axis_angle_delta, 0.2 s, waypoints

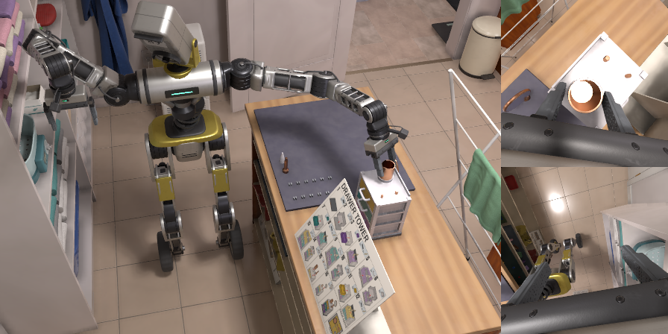R 322 -336 458, 0 0 -100, 0 -100 0, 110. L 498 625 236, 37 22 -90, 51 -86 0, 56. Base. Camera 1615 -49 1547, -67 13 -73, 20 98 -1

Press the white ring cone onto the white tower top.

right position: 0.0 0.0 0.0
left position: 0.0 0.0 1.6
base: 0.0 0.0 0.0
